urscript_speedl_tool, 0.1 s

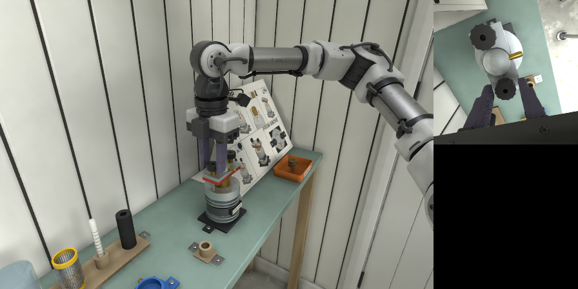R -13 273 510, 0 100 1, 74 0 -67, 36. Camera 445, -1 41 91, 100 2 0

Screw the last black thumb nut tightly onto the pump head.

speedl(in_tool([-0.001, 0.000, 0.000, 0.00, 0.00, 0.00]), a=5)
rq_move(156)
